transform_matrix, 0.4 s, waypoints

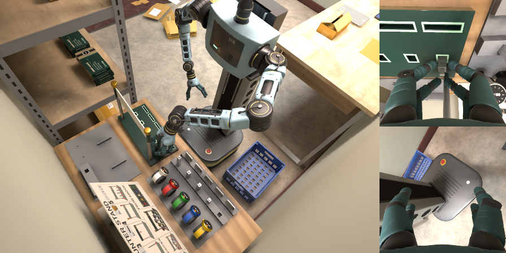R 63 -168 562, 6 61 -79, 63 -64 -45, 112, tips 19 -66 131, 19 66 131, -19 66 131, -19 -66 131. L 606 158 899, 44 -3 -90, 4 100 -1, 18, tips 19 17 131, 19 -17 131, -19 -10 128, -19 10 128. Base. Camera 860 562 1880, -39 -36 -85, -78 62 9
right matrix: 0.778 0.625 0.055 0.063 0.469 -0.638 0.610 -0.168 0.417 -0.449 -0.790 0.562; gripper: 0.112; thumb: 0.019 -0.066 0.131; index: 0.019 0.066 0.131; middle: -0.019 0.066 0.131; ring: -0.019 -0.066 0.131
left matrix: -0.898 0.045 0.438 0.606 0.037 0.999 -0.027 0.158 -0.438 -0.008 -0.899 0.899; gripper: 0.018; thumb: 0.019 0.017 0.131; index: 0.019 -0.017 0.131; middle: -0.019 -0.010 0.128; ring: -0.019 0.010 0.128
base: 0.000 0.000 0.000

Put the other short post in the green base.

right matrix: 0.778 0.626 0.056 0.063 0.470 -0.639 0.609 -0.168 0.417 -0.447 -0.791 0.562
left matrix: -0.898 0.045 0.438 0.605 0.037 0.999 -0.027 0.166 -0.439 -0.008 -0.899 0.978; gripper: 0.026; thumb: 0.018 0.021 0.131; index: 0.019 -0.021 0.131; middle: -0.019 -0.021 0.131; ring: -0.019 0.021 0.131
base: 0.001 0.000 0.000
